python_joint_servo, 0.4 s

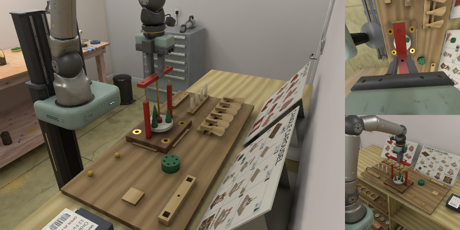R joints 10 9 7 104 1 67 -93, 482 -26 1104, 0 3 -100, 100 -1 0, 25. Torso joints 517. Base. Camera 903 -687 1381, -42 77 -48, 88 48 -1
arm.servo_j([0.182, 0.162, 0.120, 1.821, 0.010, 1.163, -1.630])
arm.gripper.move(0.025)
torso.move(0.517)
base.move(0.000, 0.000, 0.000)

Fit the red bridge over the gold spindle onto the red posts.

arm.servo_j([0.181, 0.168, 0.120, 1.833, 0.009, 1.146, -1.630])
arm.gripper.move(0.015)
